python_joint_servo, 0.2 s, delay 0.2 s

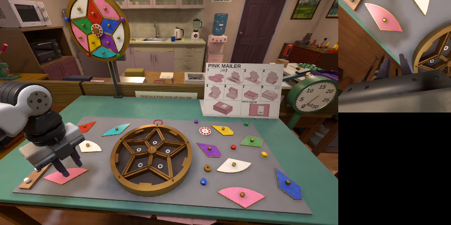R joints -115 105 67 118 65 102 108, 474 302 985, -1 -1 -100, 89 -46 0, 26. Torso joints 533. Base. Head 4 35. Camera 258 6 1342, 82 6 -57, 7 -100 0
arm.servo_j([-2.002, 1.832, 1.173, 2.062, 1.137, 1.785, 1.891])
arm.gripper.move(0.026)
torso.move(0.533)
base.move(0.000, 0.000, 0.000)
head.move(0.069, 0.610)

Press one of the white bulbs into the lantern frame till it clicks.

arm.servo_j([-1.992, 1.866, 1.310, 1.780, 1.218, 1.758, 2.010])
